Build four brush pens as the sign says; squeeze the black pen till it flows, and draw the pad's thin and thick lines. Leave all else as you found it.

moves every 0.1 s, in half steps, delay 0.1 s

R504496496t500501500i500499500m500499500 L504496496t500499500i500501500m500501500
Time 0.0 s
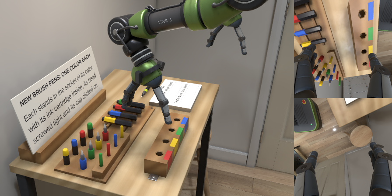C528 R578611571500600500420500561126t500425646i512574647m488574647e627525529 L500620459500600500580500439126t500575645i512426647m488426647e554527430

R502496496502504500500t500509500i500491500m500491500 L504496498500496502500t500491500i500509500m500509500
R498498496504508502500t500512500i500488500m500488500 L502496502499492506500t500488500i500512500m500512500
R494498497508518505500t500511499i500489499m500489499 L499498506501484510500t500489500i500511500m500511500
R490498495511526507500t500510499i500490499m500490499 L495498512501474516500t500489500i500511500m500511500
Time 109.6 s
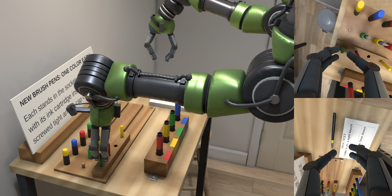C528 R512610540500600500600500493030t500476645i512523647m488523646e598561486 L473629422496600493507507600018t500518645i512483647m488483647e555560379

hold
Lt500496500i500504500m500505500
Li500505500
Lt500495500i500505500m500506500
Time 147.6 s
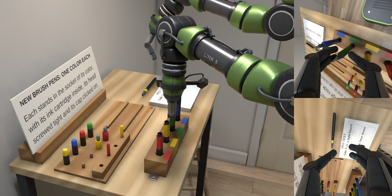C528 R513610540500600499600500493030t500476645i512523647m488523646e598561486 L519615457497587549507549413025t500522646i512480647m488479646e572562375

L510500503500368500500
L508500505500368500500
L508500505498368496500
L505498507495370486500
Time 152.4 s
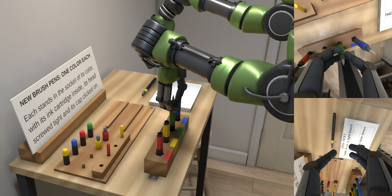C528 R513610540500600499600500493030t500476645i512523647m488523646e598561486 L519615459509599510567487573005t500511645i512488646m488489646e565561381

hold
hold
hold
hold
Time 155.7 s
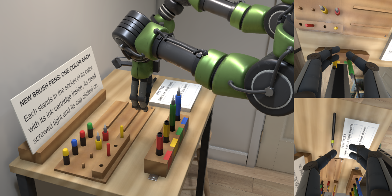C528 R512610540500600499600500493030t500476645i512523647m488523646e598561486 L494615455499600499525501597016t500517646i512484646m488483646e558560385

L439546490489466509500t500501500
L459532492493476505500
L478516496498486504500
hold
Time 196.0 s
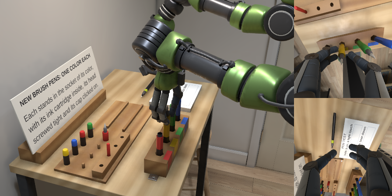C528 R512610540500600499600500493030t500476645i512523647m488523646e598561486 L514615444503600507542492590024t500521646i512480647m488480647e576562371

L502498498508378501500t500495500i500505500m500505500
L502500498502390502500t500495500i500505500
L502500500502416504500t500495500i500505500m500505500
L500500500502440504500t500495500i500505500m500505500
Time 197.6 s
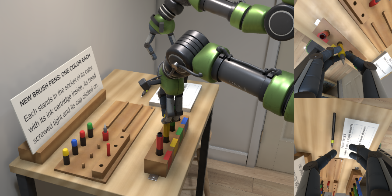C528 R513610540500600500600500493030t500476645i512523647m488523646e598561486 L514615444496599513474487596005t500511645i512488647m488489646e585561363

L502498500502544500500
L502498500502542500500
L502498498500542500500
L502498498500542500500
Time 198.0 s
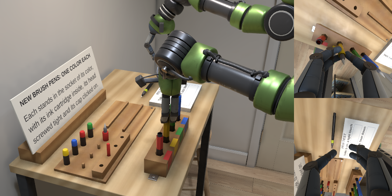C528 R512610540500600500600500493030t500476645i512523647m488523646e598561486 L514615444499599514500486599005t500511645i512488647m488489646e582561366

L502498498500542498500
L502498498500542498500
L502498500500542500500
L502498500500542500500
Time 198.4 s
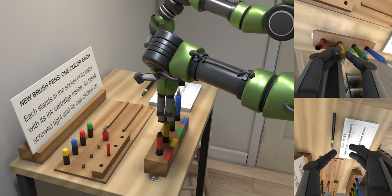C528 R512610540500600499600500493030t500476645i512523647m488523646e598561486 L514615444503599513526487596005t500511645i512488647m488490646e577562370

L502498498500542500500
L500498498500542498500t500484493i500515494m500512495
L502498498500542498500t500482491i500516493m500513494
L502498500500542500500t500480490i500518492m500515493
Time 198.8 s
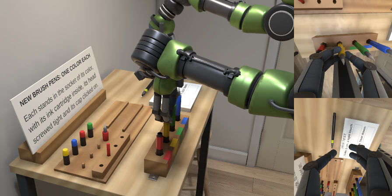C528 R512610540500600500600500493030t500476645i512523647m488523646e598561486 L514615444506599512547487587005t500511645i512488647m488490646e573562373

L502498498500542500500
L502498498502544500500
L502498498502544498500m500514494
L502498498500496500500
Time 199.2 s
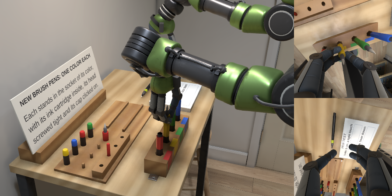C528 R512610540500600500600500493030t500476645i512523647m488523646e598561486 L514615444509599510569487572005t500511645i512487647m488490646e568562376

hold
hold
hold
hold
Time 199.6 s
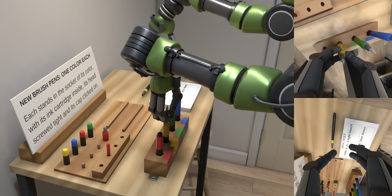C528 R513610540500600499600500493030t500476645i512523647m488523646e598561486 L514615444509599510567487573005t500511645i512487647m488490646e569562376

Lt500483492i500516493m500512495
Lt500493497i500507498m500505498
Lt500501500i500499500m500499500
Lt500502500i500498500m500498500
Lt500503500i500497500m500497500
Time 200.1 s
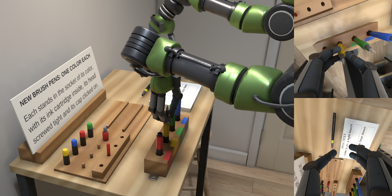C528 R512610540500600499600500493030t500476645i512523647m488523646e598561486 L514615444509599510567487573009t500513645i512485647m488489646e569562376

Lt500503500i500497500m500496500
Lt500508500i500493500m500490500
hold
Li500497499m500494500
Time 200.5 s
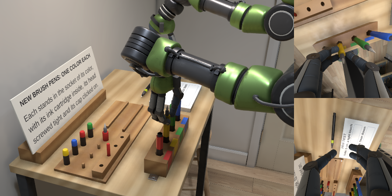C528 R513610540500600499600500493030t500476645i512523647m488523646e598561486 L514615444509599510567487573022t500520645i512479647m488481646e569562376

hold
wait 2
L500486498
L500468498
L500436498
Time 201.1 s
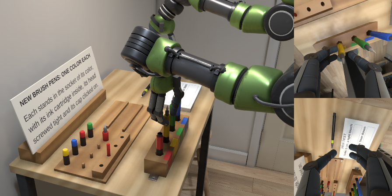C528 R513610540500600499600500493030t500476645i512523647m488523646e598561486 L514613444509599510567487573026t500522645i512479646m488479646e568562376

L494418495500498502500t500496500i500503500m500504500
L467440487496484504500t500497499i500501500m500502500
L438482478491468505500t500490497i500506498m500507498
L416524472487456507500t500498500i500501500m500501500
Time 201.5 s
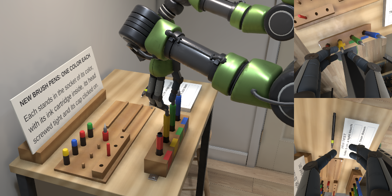C528 R513610540500600499600500493030t500476645i512523647m488523646e598561486 L511602443507599509563489577021t500519645i512481646m488481646e566562377

L408548470487450509500t500493498i500506499m500506499
L404558469487448511500t500503501i500500501m500499501
L406562470487448511500t500497500i500502500m500502500
L408560472487450511500t500504502i500498501m500498501
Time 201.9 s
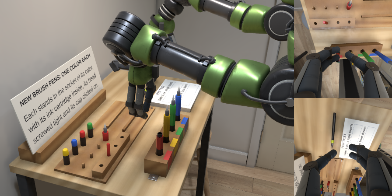C528 R512610540500600499600500493030t500476645i512523647m488523646e598561486 L496609438502600503541497591012t500514644i512485645m488485646e563561378

L414558472487454511500
L432546478489464509500
L453532484493474507500
L477516492
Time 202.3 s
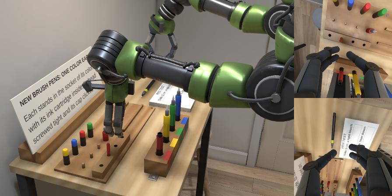C528 R512610540500600499600500493030t500476645i512523647m488523646e598561486 L479620433496600494511507599017t500517646i512483646m488484647e556560381

hold
hold
L502498498500500500500
hold
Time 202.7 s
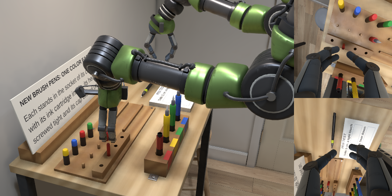C528 R512610540500600499600500493030t500476645i512523647m488523646e598561486 L477622432495600493507507599017t500518646i512483646m488483647e556560381

hold
hold
L502510498
L504520498
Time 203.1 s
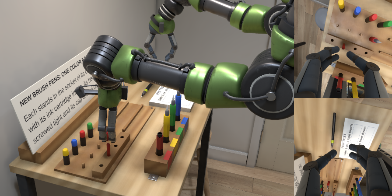C528 R512610540500600499600500493030t500476645i512523647m488523646e598561486 L477622432495600493507507599017t500518646i512483646m488483647e556560381

L504530498
L502532500
L502528500
L500522500
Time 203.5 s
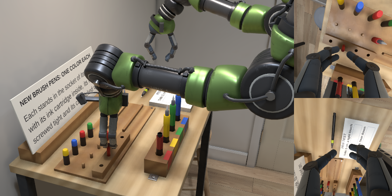C528 R513610540500600500600500493030t500476645i512523647m488523646e598561486 L477628432496600493507507599017t500518646i512483646m488483647e556560381

hold
L502504498
hold
Lt500496500i500503500m500504500
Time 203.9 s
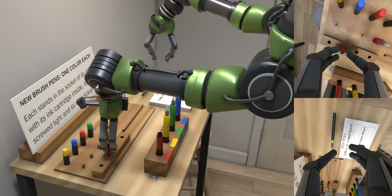C528 R512610540500600499600500493030t500476645i512523647m488523646e598561486 L477629433496600493507507599017t500518646i512483646m488483647e555560382

Lt500495500i500504500m500505500
Lt500495500i500504500m500505500
Lt500495500i500504500m500505500
Lt500495500i500504500m500505500
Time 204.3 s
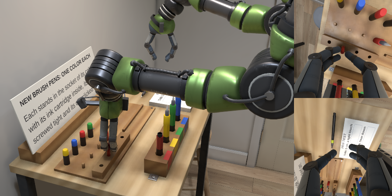C528 R513610540500600499600500493030t500476645i512523647m488523646e598561486 L477629433495600493507507599007t500512646i512487646m488489647e556560381

Lt500495500i500504500m500505500
Lt500495500i500504500m500505500
Lt500498499i500501499m500501499
Lt500496497i500504498m500502498
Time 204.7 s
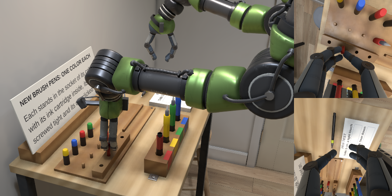C528 R513610540500600499600500493030t500476645i512523647m488523646e598561486 L477629433495600493507507599000t500508646i512488647m488494647e556560381

Lt500496497
Lt500495498i500506498m500503499
Lm500502500
Lt500496499
hold
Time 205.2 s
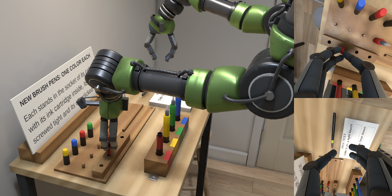C528 R512610540500600499600500493030t500476645i512523647m488523646e598561486 L477629433495600493507507599000t500507645i512489647m488496645e556560381

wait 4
L500484498
L502466498
L502442498
L510424499500498500500
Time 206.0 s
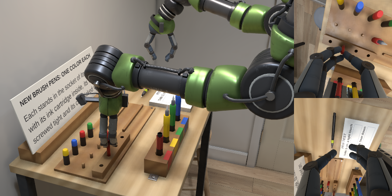C528 R512610540500600499600500493030t500476645i512523647m488523646e598561486 L477624432495600493507507599000t500507645i512489647m488496645e556560381

L536414497500490500500
L569414494500482500500
L595422492500476500500
L609432492500474500500
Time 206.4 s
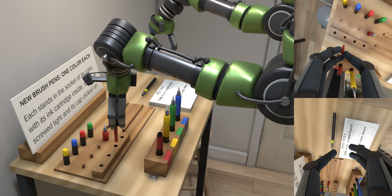C528 R512610540500600499600500493030t500476645i512523647m488523646e598561486 L484611432495600493500507600000t500507645i512489647m488496645e562561379

L615446492500476498500
L611458492500480498500
L591476494500488498500
L565490496500494500500
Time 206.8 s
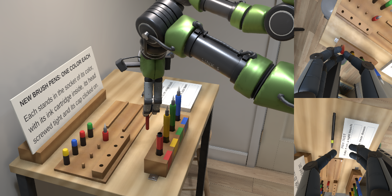C528 R513610540500600499600500493030t500476645i512523647m488523646e598561486 L505601431497600492486507599000t500507645i512489647m488496645e577562370

L534498497
L514500497
hold
hold
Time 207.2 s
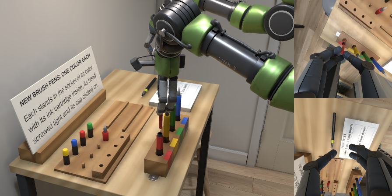C528 R512610540500600499600500493030t500476645i512523647m488523646e598561486 L511601431497600492484507598000t500507645i512489647m488496645e582561366

hold
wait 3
Lt500497499i500507498
hold
hold
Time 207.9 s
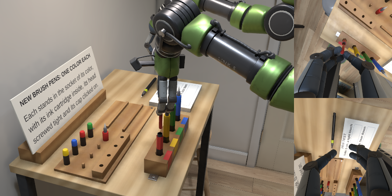C528 R513610540500600499600500493030t500476645i512523647m488523646e598561486 L511601431497600492484507599000t500508645i512489647m488496645e582561366

L502506498498500500500
L502514498
L502522500498498500500
L502526500498498502500
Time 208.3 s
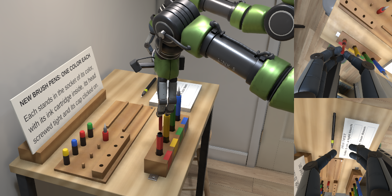C528 R513610540500600499600500493030t500476645i512523647m488523646e598561486 L511603431497600491484508598000t500508645i512489647m488496645e582561366

L502528498
L502528498
L502530498
L502530498
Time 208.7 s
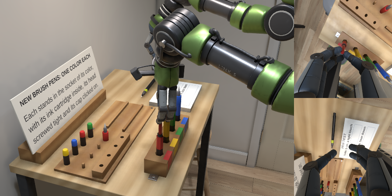C528 R513610540500600499600500493030t500476645i512523647m488523646e598561486 L511608431496599490483509598000t500508645i512489647m488496645e583561365

L502530498
L502528498
L502524500
L502520500
